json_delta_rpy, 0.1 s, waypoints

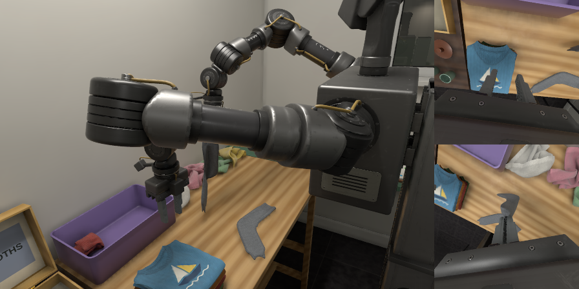R 521 30 309, 1 15 -99, 66 -75 -10, 4. L 453 327 202, 0 0 -100, -9 -100 0, 40. Base. Camera -29 792 662, 53 -76 -37, -83 -55 -4

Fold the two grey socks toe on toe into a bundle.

{"right": {"position": {"x": 2.8, "y": 6.7, "z": -4.0}, "rotation": {"roll": 1.3, "pitch": -2.3, "yaw": 17.4}, "grip": 0.04}, "left": {"position": {"x": -0.1, "y": 0.3, "z": 0.1}, "rotation": {"roll": -0.1, "pitch": -0.2, "yaw": -0.3}}, "base": {"forward": -0.1, "left": 0.0, "turn_left": 0.0}}
